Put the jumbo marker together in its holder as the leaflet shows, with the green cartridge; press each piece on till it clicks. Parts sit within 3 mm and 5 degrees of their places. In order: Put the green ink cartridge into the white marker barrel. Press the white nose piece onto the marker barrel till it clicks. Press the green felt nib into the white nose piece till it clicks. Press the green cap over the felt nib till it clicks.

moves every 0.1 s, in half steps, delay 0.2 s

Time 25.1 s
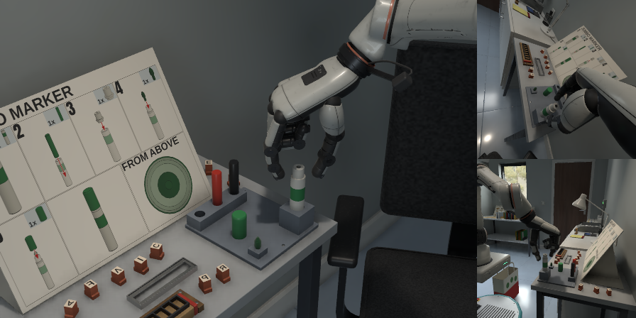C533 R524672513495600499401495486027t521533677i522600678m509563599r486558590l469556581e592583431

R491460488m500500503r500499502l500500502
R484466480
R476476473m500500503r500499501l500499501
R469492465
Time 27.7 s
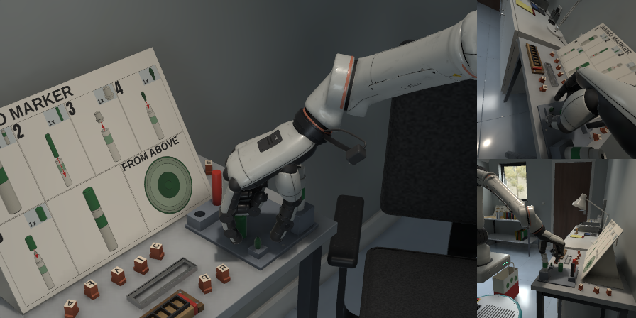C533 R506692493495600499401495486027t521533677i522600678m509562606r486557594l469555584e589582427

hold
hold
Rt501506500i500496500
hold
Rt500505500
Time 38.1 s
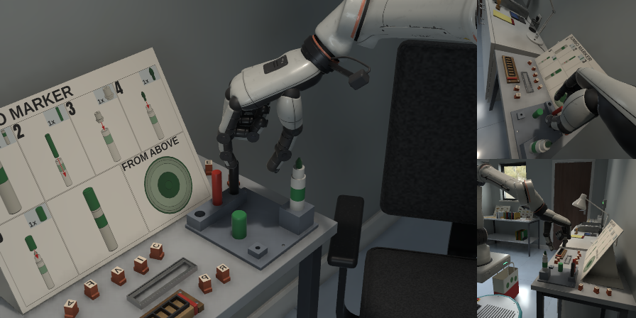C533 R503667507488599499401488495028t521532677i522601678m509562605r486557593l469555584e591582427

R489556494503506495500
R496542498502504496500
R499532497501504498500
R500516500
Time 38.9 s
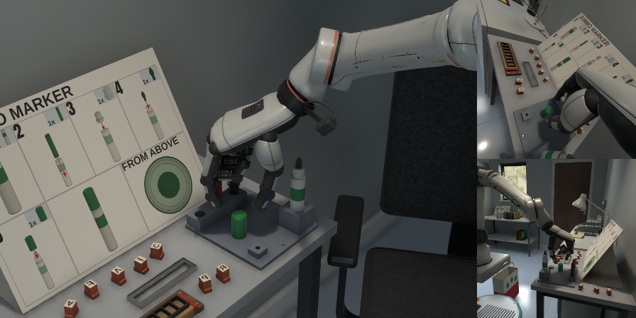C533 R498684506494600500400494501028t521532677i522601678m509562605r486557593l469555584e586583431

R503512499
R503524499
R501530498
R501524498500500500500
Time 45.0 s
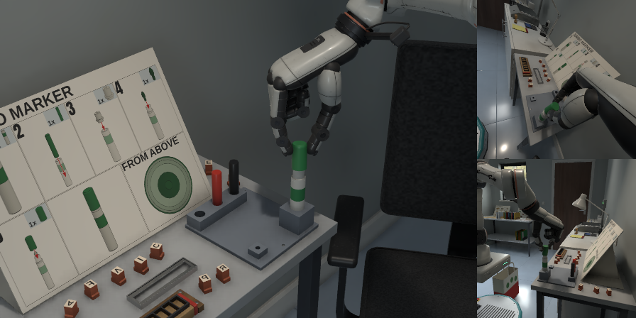C533 R524661514496599485401494487008t521546676i522586678m510564589r485561580l469559572e590586439

R502504492517500502500
R502504496
hold
hold
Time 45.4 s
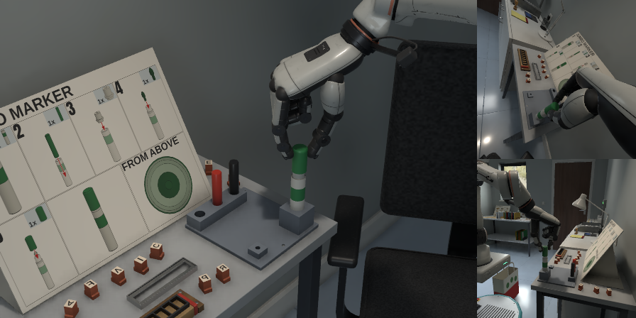C533 R524663513494600499401494486008t521546676i522586678m510564589r485561580l469559572e593582429

hold
R501504498
R501510498
R501512498
R501512498
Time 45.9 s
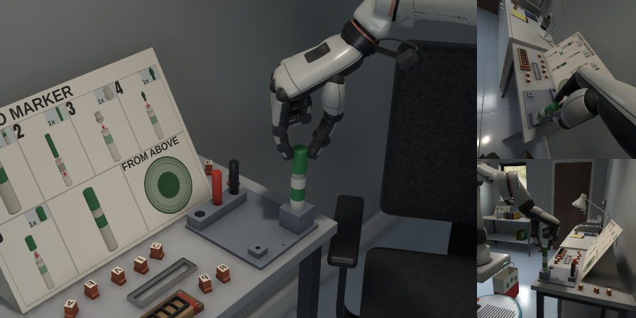C533 R524663513494600499401494486008t521546676i522586678m510564589r485561580l469559572e593582429

R501514498
R501514498
R500518500
R500520500
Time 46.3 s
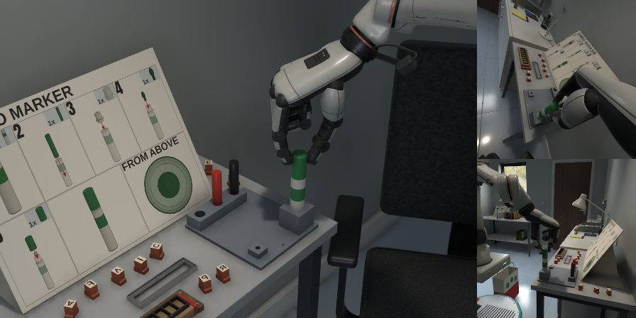C533 R524666513494600499401494486008t521546676i522586678m510564589r485561580l469559572e593582429

R503518499501498498500
R503518499
hold
hold
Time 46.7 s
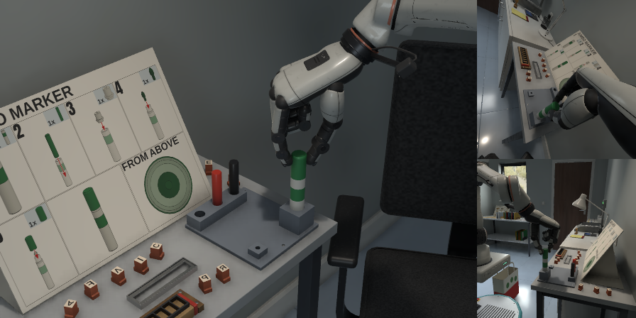C533 R524666513494600500401494485007t521547676i522586678m510564589r485561580l469559572e593582429

R503512499t502519495i503480494
R503508499t501506498i501493498
R501504498t500499500i500501500
R500500500t500499500i500501500
R500498500t500499500i500502500
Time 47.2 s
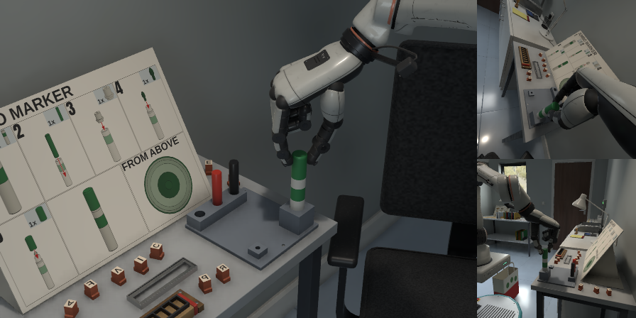C533 R524666513494600500401494485008t521546676i522587678m510564589r485561580l469559572e593582429

Rt500498500i500502500
Rt500495500i499506500m500499502r500499502l500499502
Rt500489500i499510499m500500503r500498506
Rt500490500i499510499m499498510r500498505l501497507
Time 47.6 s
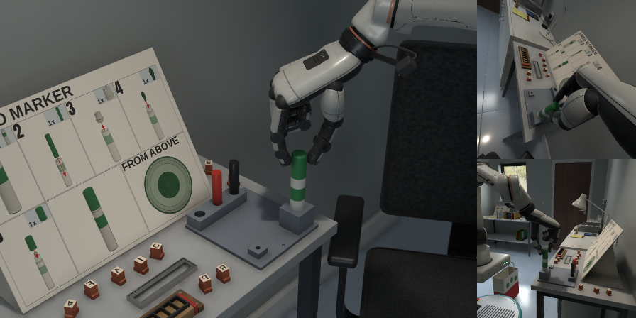C533 R524666513494600500401494485012t521544676i522590679m510564589r485561580l469559572e593582429

Ri500506500m499499506r500498509l501499504
Rm500497507l502497505
R501492498m500498506r500499506l501498504
R501478498
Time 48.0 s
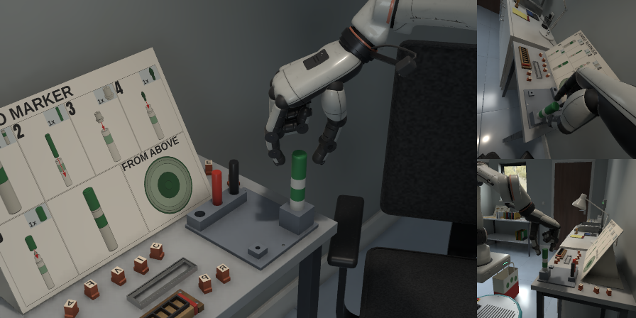C533 R524666513494600500401494485028t521533676i521601678m509562597r486558589l469557578e593582429

R503462499m500500503r500500502l500500502
R505450496m500501502l501501502
R507440490m500501502r500500501
R512434482m500501502l500501502
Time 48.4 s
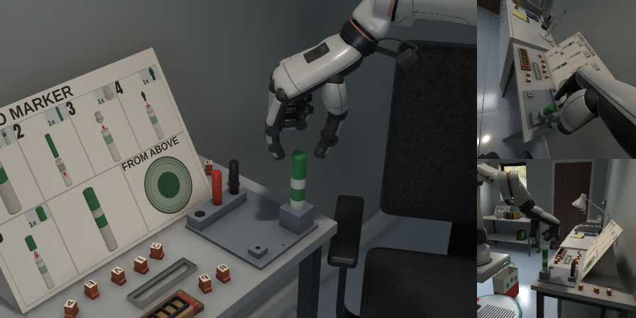C533 R524662513494600500401494485027t521532676i521601678m509560602r486557593l470554582e593582428

R517434477m500501502
R519444474l500500501
R519458474
R518468475
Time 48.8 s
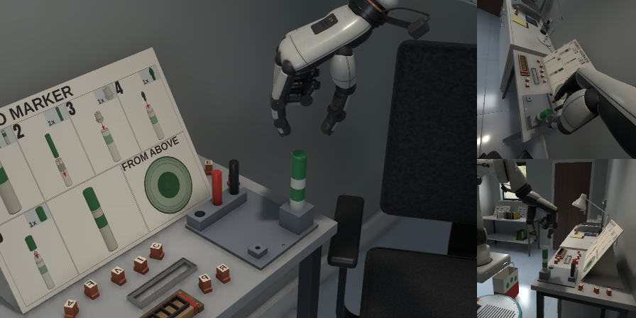C533 R526648510494600500401494485028t521532676i521601678m509561605r486557594l470556584e595581423

R515480481
R511496488
R506504492
hold
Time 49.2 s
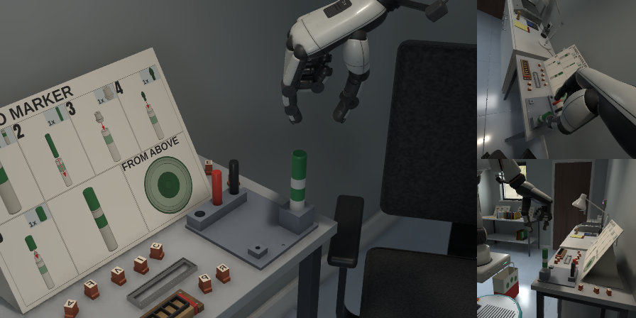C533 R530641505494600500401494485028t521532676i521601678m509561605r486557594l470555585e597580418

hold
hold
hold
hold
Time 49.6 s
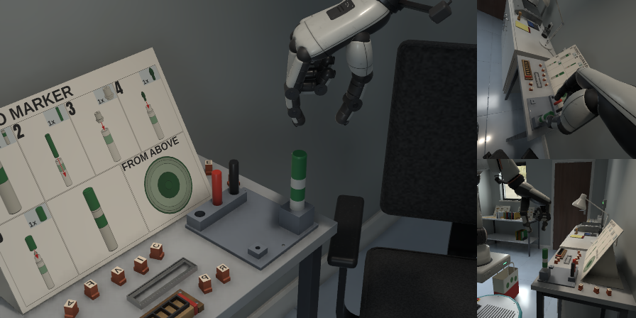C533 R531642504494600500401494485028t521532676i521601678m509561605r486557594l470555585e597580417

hold
hold
hold
hold
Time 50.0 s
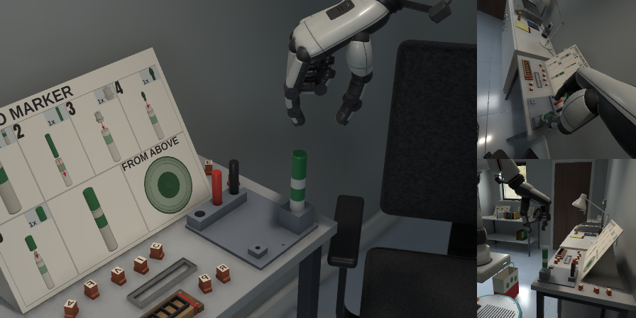C533 R531642504494600500401494485028t521532676i521601678m509561605r486557594l470555585e597580417

hold
hold
hold
hold
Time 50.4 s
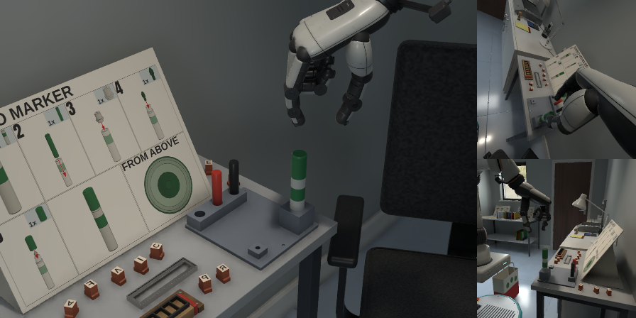C533 R531642504494600500401494485028t521532676i521601678m509561605r486557594l470555585e597580417

done
